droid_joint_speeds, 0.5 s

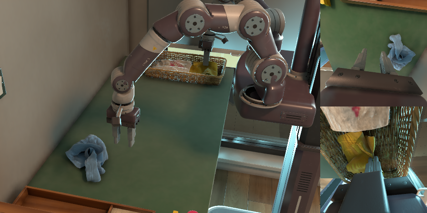R joints 59 78 -4 70 7 43 -64, 321 -587 841, 0 15 -99, 0 -99 -15, 4. L joints 18 26 49 66 0 39 -113, 470 321 962, 0 0 -100, 100 -9 0, 39. Torso joints 801. Base. Camera 127 1312 1744, 19 -83 -53, -97 -24 2

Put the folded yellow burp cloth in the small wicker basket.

[0.02, 0.19, -0.04, -0.23, -0.01, 0.11, 0.00, 0.93, 0.00, 0.00, 0.00, 0.00, 0.00, 0.00, 0.00, 0.58, 0.000, 0.000, 0.000, 0.000]
